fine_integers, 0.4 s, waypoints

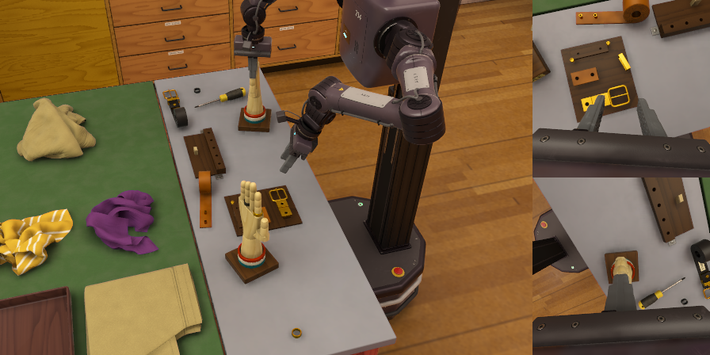R 396 -124 237, 1 1 -100, 94 -35 1, 0. L 389 207 144, 41 -14 -90, -33 -94 0, 46. Camera 809 1482 1295, -20 -71 -67, -96 27 1
39629,-12375,23652,-25784,-17909,-301,0,38930,20743,14436,29508,-4962,6746,4591

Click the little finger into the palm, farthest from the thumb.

39512,-12926,22891,-25789,-17881,96,25,39190,20633,14418,29516,-4955,6722,4591
